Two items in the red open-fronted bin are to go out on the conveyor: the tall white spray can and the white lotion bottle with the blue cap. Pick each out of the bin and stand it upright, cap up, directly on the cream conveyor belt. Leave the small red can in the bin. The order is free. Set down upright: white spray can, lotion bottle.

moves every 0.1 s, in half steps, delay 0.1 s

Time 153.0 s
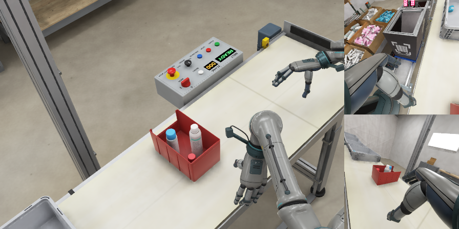C546 R577762518457584467410462521093t515490622i521603619m504605623r487605619l472601598e698699538 L518757418469590529505470595093t515510622i521397619m504395623r487394619l472398598e557722348

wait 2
Li501500500r500508502l500502501
Li502500500m501500500r500536501l501519507
Li502500500m502500500r501558485l504543503
Lr503559464l508560482
Lr504536463l509547467
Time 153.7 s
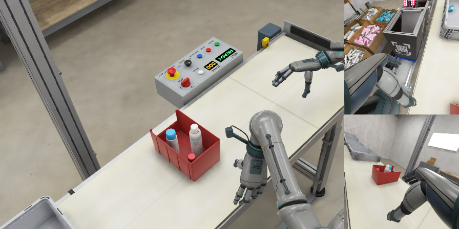C546 R577762518457584467410462521093t515490622i521603619m504605623r487605619l472601598e698699538 L518757418469590529505470595093t515510622i523397619m505395623r487432620l473420605e557722348

Lr503514474
Ll502506485
Lt500499500i500501500m500501500r500501494l502501495
L496502509500504502500t500488500i500511503m500512500r500501497
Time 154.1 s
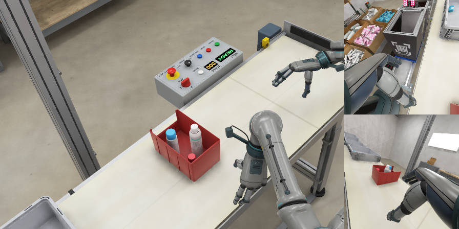C546 R577762518457584467410462521093t515490622i521603619m504605623r487605619l472601598e698699538 L518757418469590529505470595093t515510622i523397619m506395623r491468581l481467573e557722348

L489504525502510508500t500488500i500510503l501500499
L481506545501518512500t500489500m500511500
L475508565501524516500t500494500i500509502m501500500e483460526
L473510575504528520500t500488500i500515501m500505500r500501497l501501498
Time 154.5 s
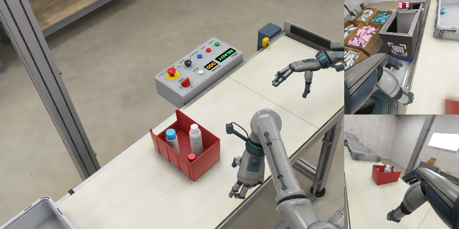C546 R577762518457584467410462521093t515490622i521603619m504605623r487605619l472601598e698699538 L516758423467589532513471595076t515498622i523406622m506407623r491469579l482467571e556717350

L471512576506530519500t500497500i500504501r500500499l501500500
L471512574506532519500t500499500i501500500
L471512574505532522500t500501500i500498500
L470510572505530522500t501481498i499511500m500510499r500501497l501500498
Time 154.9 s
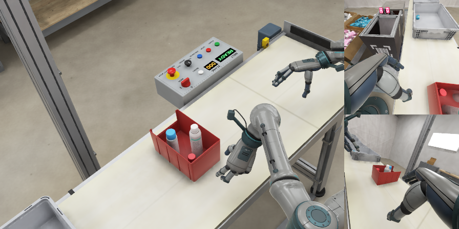C546 R577762518457584467410463521093t515490622i521603619m504605623r487605619l472601598e698698538 L510760438463584541535472589063t515491622i523415623m506411623r492469577l482468570e552711358

L469512574505530522500t500499500i500499500m500501500r499500500l500500501
L468514572505530522500t501486498i500505500m500509499r500501498l501500499
L468516570505530522500t499509500i501494499m500497500r500500501l500500501
L470516570504530520500
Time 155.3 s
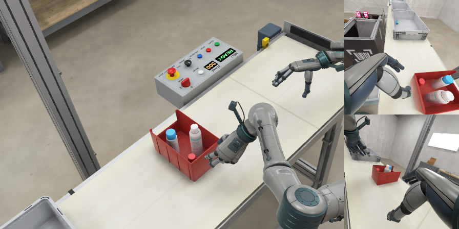C546 R577762518457584467410462521093t515490622i521603619m504605623r487605619l472601598e698698538 L503763457461576553561478576051t515483622i524418624m506417623r491469577l482468570e548708367

L470518570504530520500
L471520565504528520500t500504500
L473522557504526518500
L479520543505522513500
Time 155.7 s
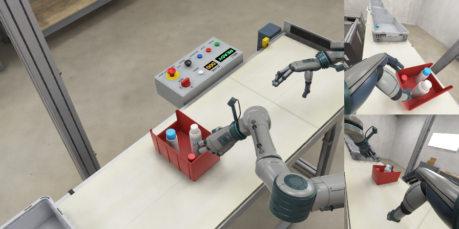C546 R577762518457584467410462521093t515490622i521603619m504605623r487605619l472601598e698698538 L497767473464569563579486560061t515490622i524414623m506414623r491469578l481468570e544708376

L485516528504514511500
L491508514502508508500
hold
hold
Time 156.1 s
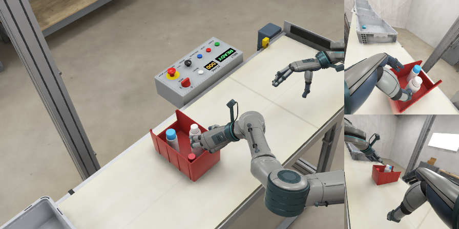C546 R577762518457584467410462521093t515490622i521603619m504605623r487605619l472601598e698698538 L494771480467565568586491550062t515491622i524414623m506414623r491469578l481468570e543710380

L498502500
L492512512
L487522525
L481530535
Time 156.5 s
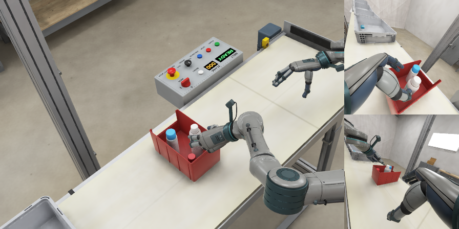C546 R577762518457584467410462521093t515490622i521603619m504605623r487605619l472601598e698698538 L492773482467565569586491550062t515491622i524414623m506414623r491469578l481468570e542710381

L480536539
L483532534
L485526528
L490518521
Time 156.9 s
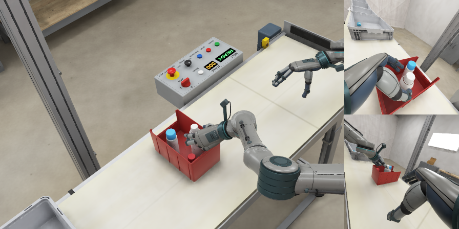C546 R577762518457584467410463521093t515490622i521603619m504605623r487605619l472601598e698698538 L488780490467565569586492550062t515491622i524414623m506414623r491469578l481468570e541712391

L495512513
L497506507
L498502500500498500500
hold
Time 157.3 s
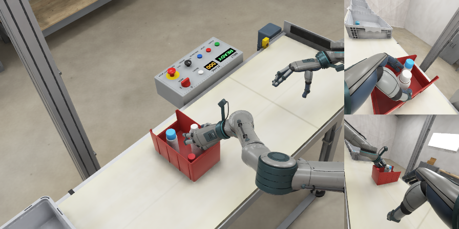C546 R577762518457584467410462521093t515490622i521603619m504605623r487605619l472601598e698698538 L487782492467565569586492550062t515491622i524414623m506414623r491469578l481468570e540713396

hold
Lt500495500i500509500m500506500
Lt500489500i500515500m500512500
Lt500489500i500514500m500512500
Li499512500m500512500
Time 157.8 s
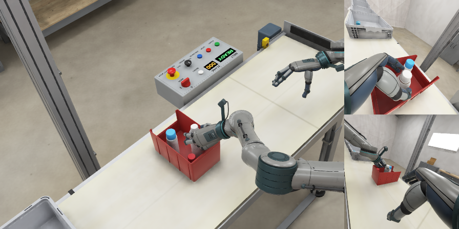C546 R577762518457584467410462521093t515490622i521603619m504605623r487605619l472601598e698698538 L487782492466565568586492551050t515486622i524422623m506420623r491469578l481468570e540713396

Lt500496500i499509500m500512500
Lt500503500i500499500m500500499
Lt501493498i500499499m500500498r500501497l501500498
Lt502484496i499502499m500503498r500501496l502501496
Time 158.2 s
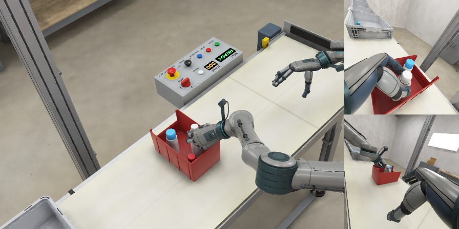C546 R577762518457584467410462521093t515490622i521603619m504605623r487605619l472601598e698698538 L487782492466565568586492551038t515484623i524432623m506429623r491469578l481468570e540713396

L500498500i499506498m500506498r500501496
L500488500t501484497i499512499m500512498r500501496l502500496
L500472500r500501496l502500496
L500450500t501484496i499511498r500501496l501500496
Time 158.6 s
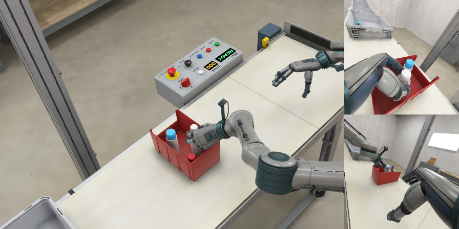C546 R577762518457584467410462521093t515490622i521603619m504605623r487605619l472601598e698699538 L487782492466565568586492551036t516480621i524430622m506427622r492470574l483469566e540713396

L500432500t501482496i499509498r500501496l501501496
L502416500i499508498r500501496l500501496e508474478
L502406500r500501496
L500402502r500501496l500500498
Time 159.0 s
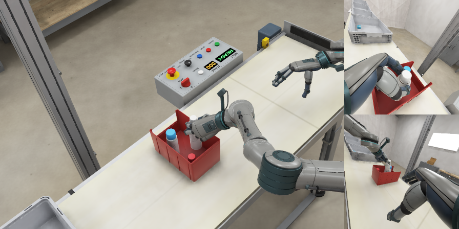C546 R577762518457584467410462521093t515490622i521603619m504605623r487605619l472601598e698699538 L487770492466565568586492551035t515481622i524433623m506429623r492472570l484470561e542708392

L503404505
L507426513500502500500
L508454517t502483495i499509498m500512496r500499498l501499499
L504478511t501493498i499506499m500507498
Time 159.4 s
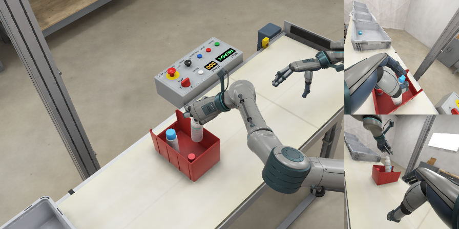C546 R577762518457584467410462521093t515490622i521603619m504605623r487605619l472601598e698699538 L488748493466565569586491550014t516467619i523440621m506437621r492473566l483470558e544701390

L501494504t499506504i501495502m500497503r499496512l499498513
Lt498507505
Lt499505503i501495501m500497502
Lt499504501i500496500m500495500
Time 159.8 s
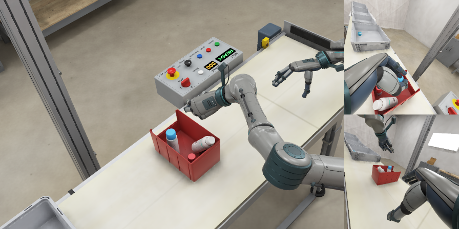C546 R577762518457584467410462521093t515490622i521603619m504605623r487605619l472601598e698699538 L489745495467565569586491550014t516468621i524438623m506438622r491469576l482469567e544699391

L507510492501500504500t500514500i500484500m500484500
L516524480504498507500t500518500i500481500m500481500
L529542465507498513500t500514500i500486500l500500501
L539560453508498521500m500494500
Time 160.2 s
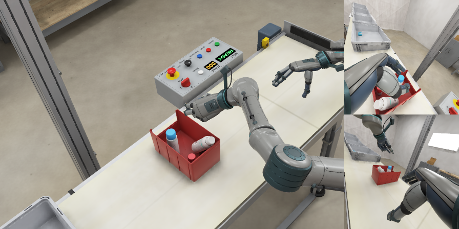C546 R577762518457584467410462521093t515490622i521603619m504605623r487605619l472601598e698699538 L490747493464563569586493550041t515480622i524424623m506424623r491468578l482468570e544700389

L543572450509498523500
L541578454511498522500
L533576464510498520500
L524568477510498518500e489530515
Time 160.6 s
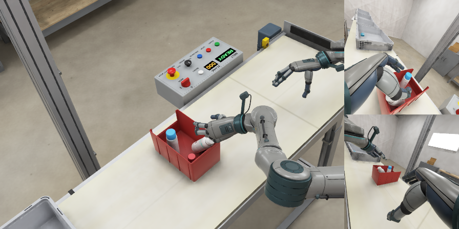C546 R577762518457584467410462521093t515490622i521603619m504605623r487605619l472601598e698699538 L499762482454551573586503551054t515487622i524418623m506418623r491468578l482468570e544705382

L514556487507498515500
L505540497504498509500
L500522500
L500508500
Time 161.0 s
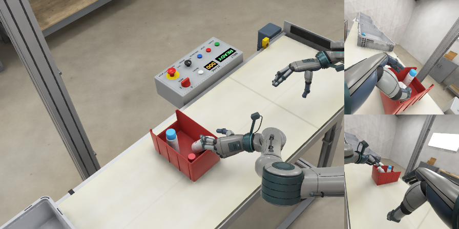C546 R577762518457584467410462521093t515490622i521603619m504605623r487605619l472601598e698698538 L502773479448542575584510553054t515487622i524418623m506418623r491468578l482468570e541710387

L500502500500500500500
L500500500
hold
L498508502
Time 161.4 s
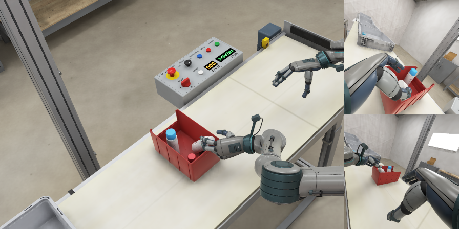C546 R577762518457584467410462521093t515490622i521603619m504605623r487605619l472601598e698698538 L502774479448541575584510553054t515487622i524418623m506418623r491468578l482468570e541711388

L498522502
L497528505
L497530505500500498500
L497526505
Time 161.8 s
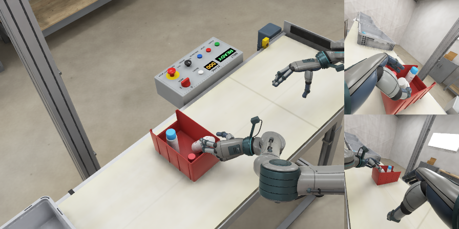C546 R577762518457584467410462521093t515490622i521603619m504605623r487605619l472601598e698698538 L502778479448541575584510553054t515487622i524418623m506418623r491468578l482468570e541712390

L499518504
L500510502
hold
hold
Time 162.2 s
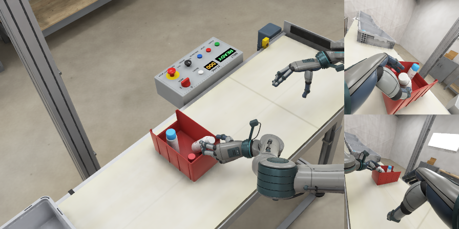C546 R577762518457584467410462521093t515490622i521603619m504605623r487605619l472601598e698698538 L501783481449542575584510553054t515487622i524418623m506418623r491468578l482468570e540714393

Lt500498500i500503500m500502500
Lt500489500i500512500m500512500
Lt500489500i500512500m500512500
Li500513500m500512500
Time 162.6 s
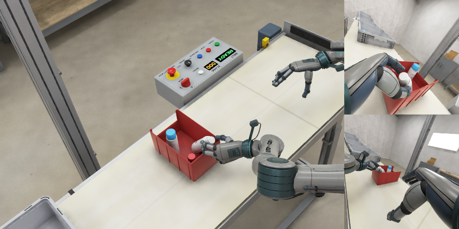C546 R577762518457584467410462521093t515490622i521603619m504605623r487605619l472601598e698698538 L501783480449542575584510553046t515484622i524423623m506422623r491468578l482468570e540714393

Lt500496500i500506500m500510500
Lt500509500i500506500m500500499
Lt500498498i499506499m500504498r500501499
Lt501486496i499509498m500507497r500501496l501500497
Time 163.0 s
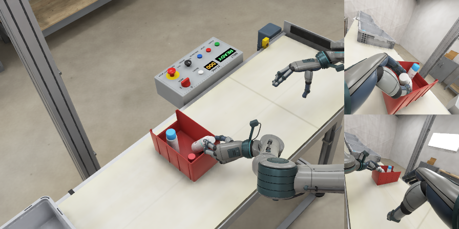C546 R577762518457584467410462521093t515490622i521603619m504605623r487605619l472601598e698698538 L501783480449542575584510553032t515480622i524434623m506432623r491468578l482468570e540714393

Lt502480495i498510498m500511497l502501496
Lt501487497i499508498m500507498r500501496
L500500500t501486497i499510498m499509498r500501496l502500496
L497498503497502497500i499509498r500501496l501500496
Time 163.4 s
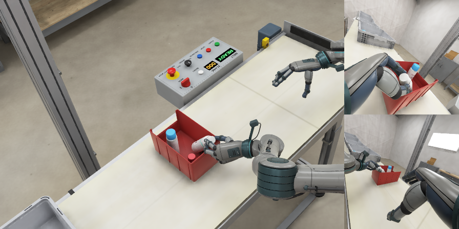C546 R577762518457584467410462521093t515490622i521603619m504605623r487605619l472601598e698698538 L501783480448542575584510553027t515478621i524437623m507435622r491469575l483469566e540714393

L494494509493502495500r500501496l501501496
L489490515488500492500t501484496i498507498m500507497r500501496l501501496
L484486522485500487500r500501496l501500496
L477482527480500484500r500501496
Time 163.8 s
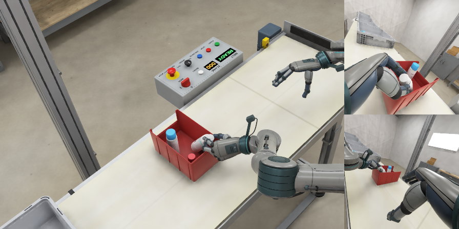C546 R577762518457584467410462521093t515490622i521603619m504605623r487605619l472601598e698698538 L500781483451549572585509552027t515479622i523439623m506436622r492471570l484470560e540713393

L470480533475500481500r500501496
L467476536473500479500r500500496l500500498
L465472538473500477500r500500496
L463458538472500475500t502481495i499508498m500508497
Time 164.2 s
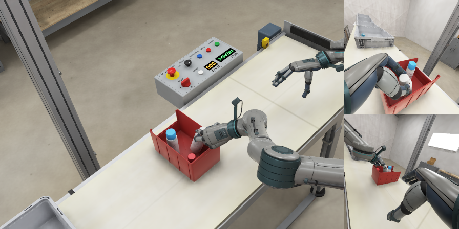C546 R577762518457584467410462521093t515490622i521603619m504605623r487605619l472601598e698699538 L494778489458566562586506551027t515479622i523439623m506436622r492472567l484469557e541708397

L464438540472500475500t503479494i499510498m499510497r500500497e509478543
L473418534477502480500t503478493m499510496e512472538
L483404524483502485500e519460531
L491394516488500492500e520460518
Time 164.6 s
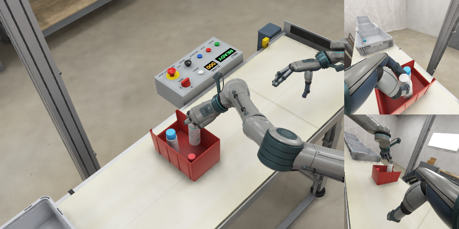C546 R577762518457584467410463521093t515490622i521603619m504605623r487605619l472601598e698699538 L486763497472584546587501550026t515479622i524439623m506436622r492472564l483469556e544702406

L500396508495500497500i498510497
L503416503
L502440500
L500468500
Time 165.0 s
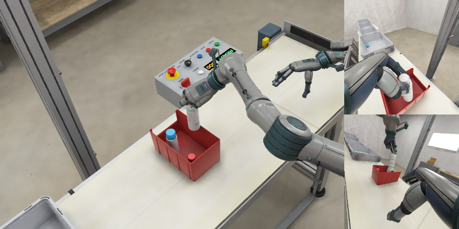C546 R577762518457584467410462521093t515490622i521603619m504605623r487605619l472601598e698699538 L486743499475586544587500550026t515478621i523438623m506436622r492472564l483469556e548695408

hold
hold
L500500500
hold
L509500514
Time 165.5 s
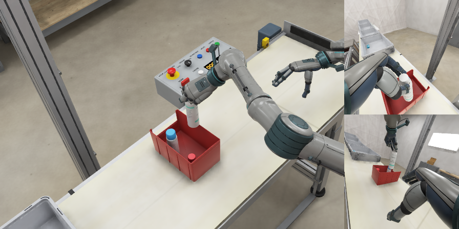C546 R577762518457584467410462521093t515490622i521603619m504605623r487605619l472601598e698699538 L486741499474586543587500550026t515478621i523438623m506436622r492472564l483469556e548693408

L522500536
L537508560498500498500
L549522578
L549546578498500498500
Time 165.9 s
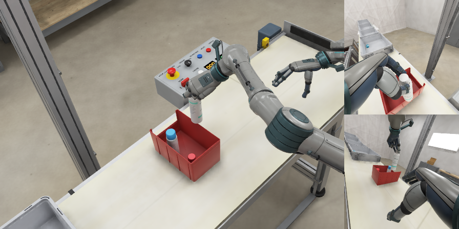C546 R577762518457584467410462521093t515490622i521603619m504605623r487605619l472601598e698699538 L491741506475587543587500550026t515478621i523438623m506436622r492472564l483469556e550693415

L543566569
L531584551498498500500t502479494m500511495
L519596533
L512594518
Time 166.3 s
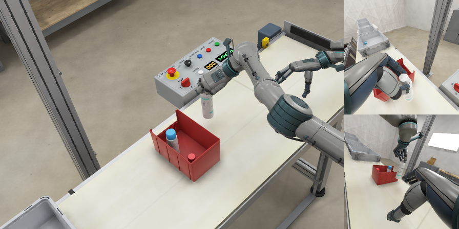C546 R577762518457584467410463521093t515490622i521603619m504605623r487605619l472601598e698699538 L500755521475588541586501550026t515478621i523438623m506436622r492472564l483469556e554699430

L506584507
L502566502
L500548500
L500530500
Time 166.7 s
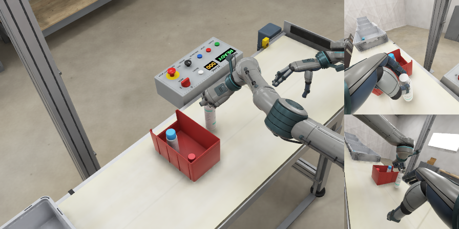C546 R577762518457584467410463521093t515490622i521603619m504605623r487605619l472601598e698699538 L502773524475588541586501551026t515478621i523438623m506436622r492472564l483469556e553708435

L502522500
L500510500
hold
hold
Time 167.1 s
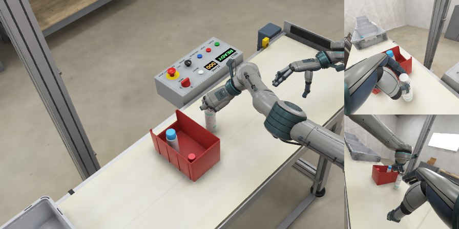C546 R577762518457584467410462521093t515490622i521603619m504605623r487605619l472601598e698699538 L502778524475587541586501550026t515478621i523438623m506436622r492472564l483469556e553710436

L500506500t501481495i499510498m500510497
Lt500491498i499504499m500505498r500500499
L500504500t500501500i500499500m500499500r500500499l499500500
L500502500t500503500i500497500m500498500r499500500l500500499
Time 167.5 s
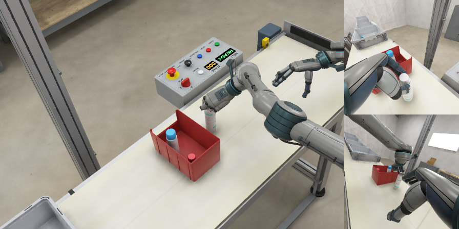C546 R577762518457584467410462521093t515490622i521603619m504605623r487605619l472601598e698699538 L502778524475587541586501550027t516479622i524438623m506435622r492472564l483469556e553710436

L502494498496504499500t500504500i500495500m500496500r499500500l501500500
L505484493492506500500t500511500i500482500m500485500r500500503l500500506
L508470488486508503500t500515500i500477500m500479500l500500506
L509462486482512504500t499509500r500498508l500499509
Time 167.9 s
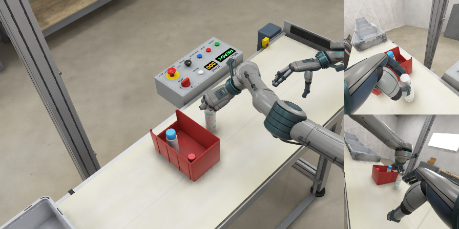C546 R577762518457584467410463521093t515490622i521603619m504605623r487605619l472601598e698699538 L502777523476589539588503548040t516485622i524430623m506429622r492472566l483470557e553709435

L505460487478516505500t499503500m500492500r500499506l500499505
L499464486475520505500t500499500l500500506
L493474487471522506500r500499503l500499506
L489484486471522506500r499498504l500499506
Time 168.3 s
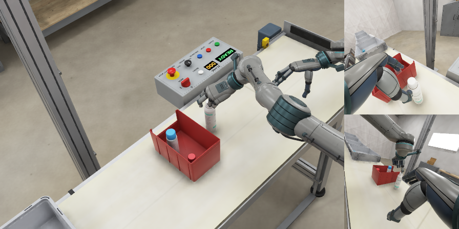C546 R577762518457584467410462521093t515490622i521603619m504605623r487605619l472601598e698699538 L503769520476593527592513536066t515493622i524412623m506412623r492471573l482469565e554702433

L485490489471522506500r500499502
L481498490471520506500r500499502l500499502
L480502492471520506500
L478504492471522506500
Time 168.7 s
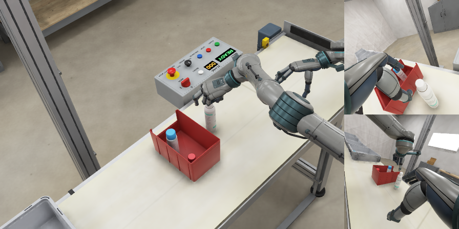C546 R577762518457584467410462521093t515490622i521603619m504605623r487605619l472601598e698699538 L500767516475596509596524516066t515493622i524412623m506412623r492469578l482468570e556700434

L478506492471522506500
L478508492471522508500
L478512492471522508500
L476514493471522506500
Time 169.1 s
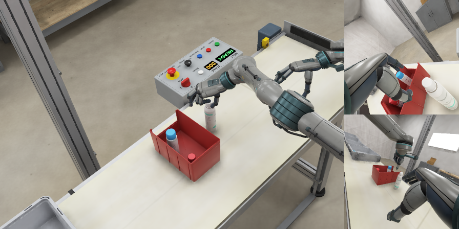C546 R577762518457584467410462521093t515490622i521603619m504605623r487605619l472601598e698699538 L495768514470595492595530494066t515493622i524412623m506412623r492468579l482468570e556701436

L476514495471522506500
L478514492471522506500
L478512492471522508500
L478514492471522508500
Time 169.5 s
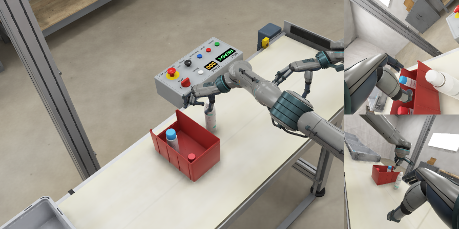C546 R577762518457584467410462521093t515490622i521603619m504605623r487605619l472601598e698699538 L490770512464591478592531474066t515493622i524412623m506412623r492468579l482468570e557703438

L478516492471522506500
L478518490471522506500
L478516490471520506500
L478518490471522506500
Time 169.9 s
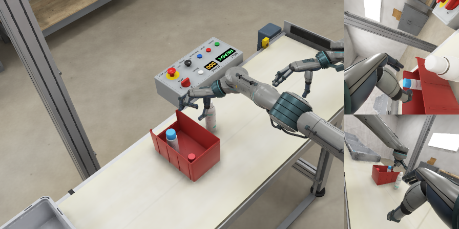C546 R577762518457584467410462521093t515490622i521603619m504605623r487605619l472601598e698699538 L484773510453580464582526450066t515493622i524412623m506412623r492468579l482468570e556706439

L479518490471522506500
L479518490471522508500
L482518492475520507500
L485518489478516505500
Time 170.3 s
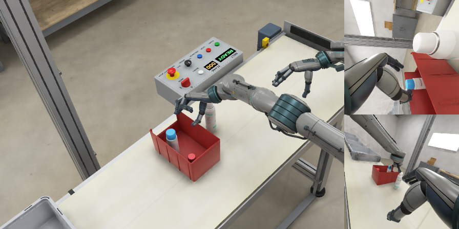C546 R577762518457584467410462521093t515490622i521603619m504605623r487605619l472601598e698699538 L479777507442568455571516432066t515493622i524412623m506412623r492468579l482468570e556708440

L490514492482512504500
L493510495488510502500
hold
hold
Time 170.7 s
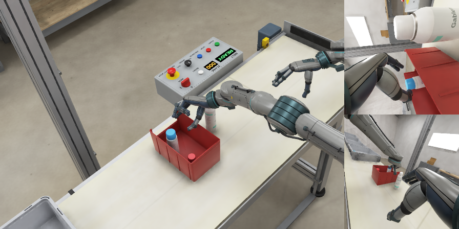C546 R577762518457584467410462521093t515490622i521603619m504605623r487605619l472601598e698699538 L477780506436560453564509424066t515493622i524412623m506412623r492468579l482468570e556710440

L500500500500500500500
hold
L498502498t500496500i500502500m500504500
L486506491
L474514483i500503500e487516488
L464522477i500501500r500500499e483524487
